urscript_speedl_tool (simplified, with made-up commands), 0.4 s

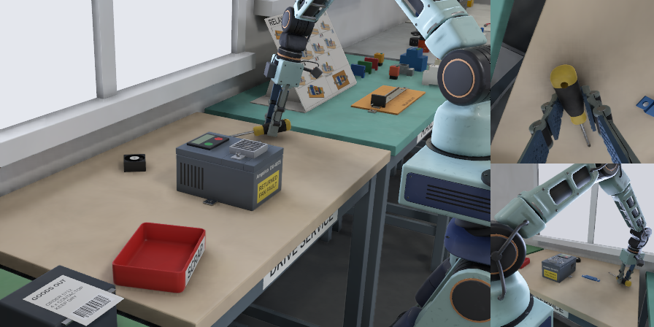R 85 560 1713, -20 98 -5, 24 0 -97, 31. Base. Camera 593, 1 36 93, 100 -3 0

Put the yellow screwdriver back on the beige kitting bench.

speedl(in_tool([0.008, -0.001, 0.014, 0.00, 0.00, 0.00]), a=5)
rq_move(209)
set_base([0.000, 0.000, 0.000])
